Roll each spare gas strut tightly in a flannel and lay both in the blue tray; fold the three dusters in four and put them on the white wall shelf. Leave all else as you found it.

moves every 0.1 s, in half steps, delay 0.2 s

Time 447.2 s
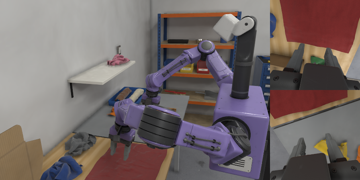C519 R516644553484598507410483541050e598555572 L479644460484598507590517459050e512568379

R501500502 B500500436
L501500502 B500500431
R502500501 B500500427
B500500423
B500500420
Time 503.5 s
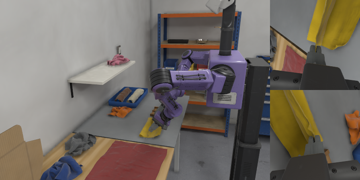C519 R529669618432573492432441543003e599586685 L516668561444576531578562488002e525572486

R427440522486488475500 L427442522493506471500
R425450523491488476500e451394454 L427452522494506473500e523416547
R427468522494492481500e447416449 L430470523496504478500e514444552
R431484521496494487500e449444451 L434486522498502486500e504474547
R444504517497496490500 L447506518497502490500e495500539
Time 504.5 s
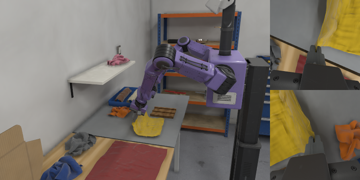C519 R506658625451583474417464542003e588560675 L492658568468590530590538481002e530548496

R561536481510508518500 L563538481504496520500
R560540484514510519500 L563540481503496524500
R556542485519510521500 L559542482504496526500
R554542486521510521500 L558542484504494526500
R552540484520510519500 L554540486503496524500
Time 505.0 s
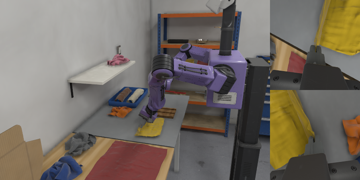C519 R517666622441579483423453544003e594573683 L504666564455584531585551484002e527558490

R548538485519508515500 L550538487500496521500
R542534487521506513500 L544534487498498520500
R538532488520504511500 L542532487497498518500
R538530488520504511500 L540532488497498518500
R536528487519504509500 L538530488497498518500
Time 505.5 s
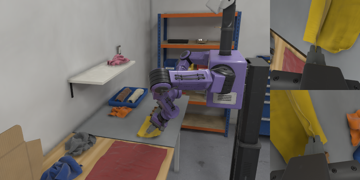C519 R527675619432573498432438540003e596587683 L515674561442576530576564487002e525572490

R526520490 L527520492
R513510496507502504500
R504504499 L504502499
hold
hold
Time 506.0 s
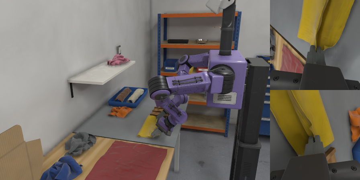C519 R533679617428569506436431535003e593594680 L521679560435570528570570487002e524582493

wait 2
R508500500501500502500 L504500499501500502500
R516500499501500504500 L508500498501500504500
R524500497502502506500 L511502497502498506500
R524500497 L511500497502498506500
R518500497501502504500 L508500498
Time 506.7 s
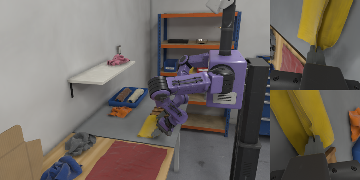C519 R534679617427568506437430534003e594595680 L521679559434570528569571487002e524583493

L504500499501500504500
hold
hold
L500500500500500500500
hold
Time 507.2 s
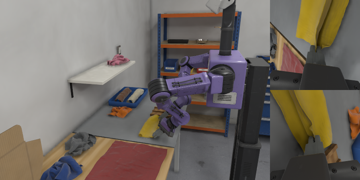C519 R537679616426567508439428534003e595597680 L523679559432568528567573488002e524585493

hold
R501500502
R501502502
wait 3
R500498500500500500510 L499498498500500500510
R500496500500500500515 L499496498500500500516
hold
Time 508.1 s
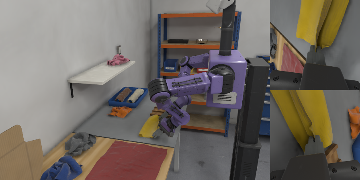C519 R537680616426567508439429535003e595597680 L523679559432568528567573488002e524585493

R502496499 L502496499
R511492497 L513492496
R525490492 L525490492
R536488489 L534488490
R539484490499500498503 L538484488499500498503
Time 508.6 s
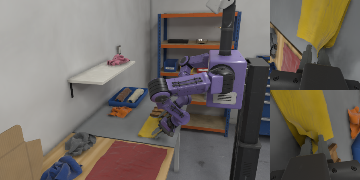C519 R538679616426567508439428534018e595597681 L523678559432568528567573488018e524585493

R534474494498498492500 L532474488498500492500
R529462498495496485500 L526462488495502485500
R525454501494494479500 L521452487494502479500
R523452501493494477500 L519452488493504477500e507434462
R517464501495496483500 L514466490495502483500
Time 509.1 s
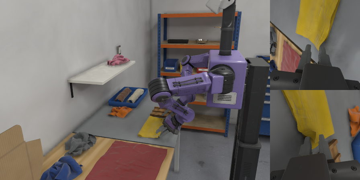C519 R545674615428570506436431535021e598595683 L530674556435570528570570487021e524583490

L506482494
L504494499499500496500
hold
hold
L500500500
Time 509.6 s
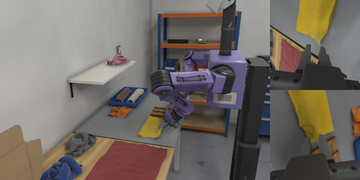C519 R548668615436577502428440535021e602587686 L532668555443578526577562484021e525574485

R496500499499506496497
R487502498492518488500
R478504496488530481497
R472506496484536476500
R472506496484538476497e463498480
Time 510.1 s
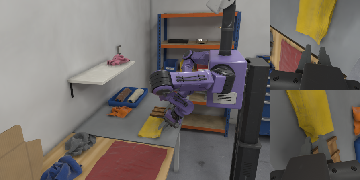C519 R547668615438578503428442538018e601587686 L533667555443578526577561484021e525574486

R472504496484538476500e464496479
R474504495486538475500e467500481
R474504495484538474500e469496480
R475504493484538474497
R473504494484538476500
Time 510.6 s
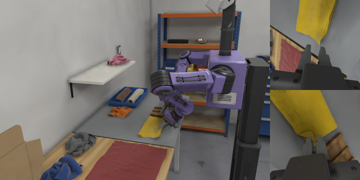C519 R541669614454589508433460563012e593586682 L532668555443578526577561484021e525574485

R475504493484538476500
R475504493484538476500
R477506494484538476500
R479512494487538477500
R482520495489538478503e477514478
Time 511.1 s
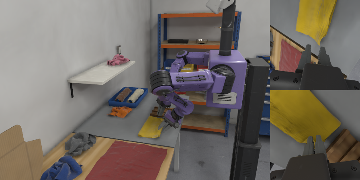C519 R536670613474596508448479583008e587585677 L532668555443578526577561484021e525574486

R484524494489538478503
R486524496489538478496
R486524496490540480500
R488524495491532484500
R495526497495520489500
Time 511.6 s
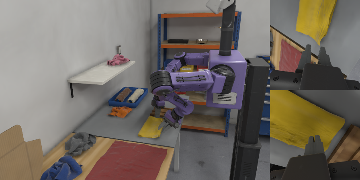C519 R532674612492600504471494596003e582587673 L532668555443578526577561484021e525574486

R500528500
R502530501
R509522502e504516501
R520510502
R526498505
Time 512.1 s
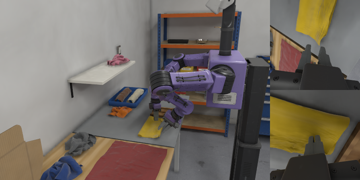C519 R531680611501600500486500599003e579590670 L532668555443578526577561484021e525574485

R531492507
R532490509
R531492507
R531494507
R531496505
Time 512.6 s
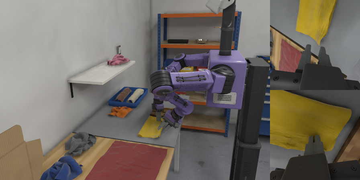C519 R536680612500600500486500599003e582590673 L532668555443578526577561484021e525574486

R529498506
R526502505e517504514
R525508505
R523510506
R520512502
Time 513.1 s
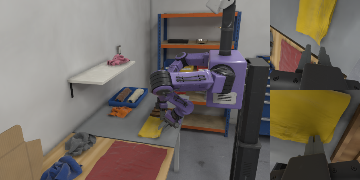C519 R542679614500600500486500599003e585589676 L532668555443578526577561484021e525574486

R513512502
R506514500
R502512501
R502510501
hold
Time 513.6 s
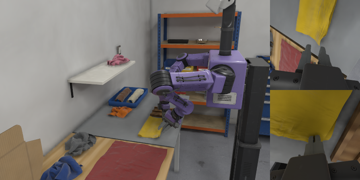C519 R546682614500600500486500599003e587590677 L532668555443578526577561484021e525574485

hold
R500502500
hold
hold
R491476492
R480454483500502500516
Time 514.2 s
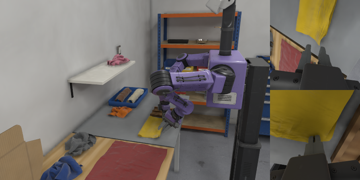C519 R546683614500600500486500599003e587591677 L532668555443578526577561484021e525574485

R462442465500516500500e471478480
R449450451500530500520
R433462439500542500500
R424472429500546500516
R419478424500548500500e435498424
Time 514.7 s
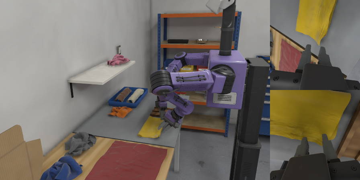C519 R540675609500600500496500600035e583587674 L533668555443578526577561484021e525574486

R424480427499546502500
R446486447499532502500
hold
hold
hold
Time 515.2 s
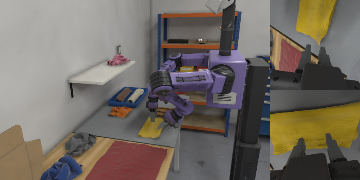C519 R525670595500600500526500597051e571586660 L532668555443578526577561484021e525574486

R500500500500500500500
hold
hold
R500500500
R500520500500502500500
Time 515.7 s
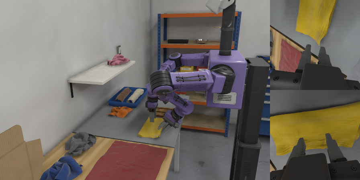C519 R524670594500600500527500596051e570586658 L532668555443578526577561484021e525574486

R499558496500504500500
R498576494e496546480
R496564495
R498540499
R500526500 L500500500
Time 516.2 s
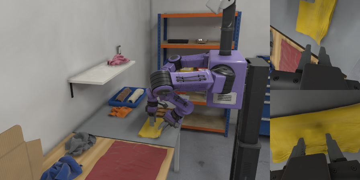C519 R524679594500600500529500596051e569589656 L532668555443578526577561484021e525574486

R502520499
hold
hold
R500504500500502500494
hold
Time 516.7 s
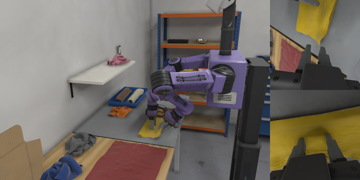C519 R524683594500600500529500596050e569593655 L533667555443578526577562484021e525574486

R500504500500500500497
hold
R501504502500500500497
hold
R501504502500500500495
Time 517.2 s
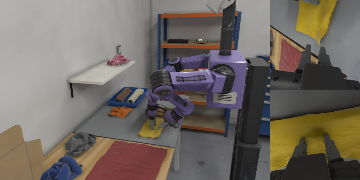C519 R524683593500600500529500596041e569593655 L532668555443578526577562484021e525574486

hold
R500504500500500500497
hold
R500506500500500500495
hold
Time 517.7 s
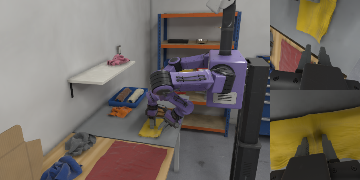C519 R524683593500600500529500596033e569593655 L532668555443578526577562484021e525574486

R501504502500500500497
hold
R501504502500500500495
hold
hold
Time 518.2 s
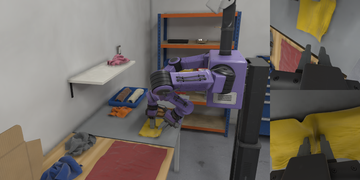C519 R524683593500600500529500596021e569593655 L532668555443578526577562484021e525574486

hold
R500506500500500500494
hold
R500506500500500500497
hold
R501504502499500498496
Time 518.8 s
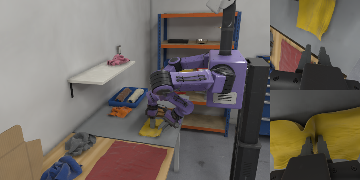C519 R524683593499600500529500596013e569593655 L533667555443578526577562484021e525574486

hold
R501506502500500500497
hold
R501504502500500500497
hold
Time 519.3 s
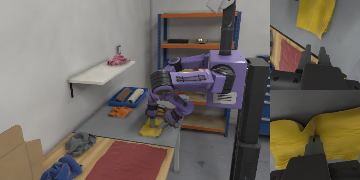C519 R524683593500600500529500596003e569593655 L532668555443578526577561484021e525574486

hold
R501506502502500499504
hold
hold
hold
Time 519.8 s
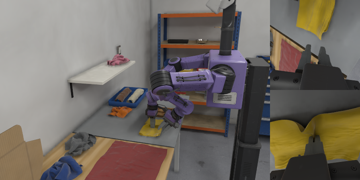C519 R524683593500600500529500596003e569593655 L532668555443578526577562484021e525574486

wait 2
R501486502
R501466502e504482513
R500448500e502476512
R502440499
R500438500
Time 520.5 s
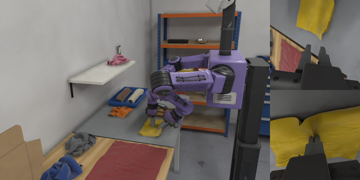C519 R524680594500600500529500596003e569592655 L532668555443578526577561484021e525574486

R500444500
R500460500
hold
hold
hold
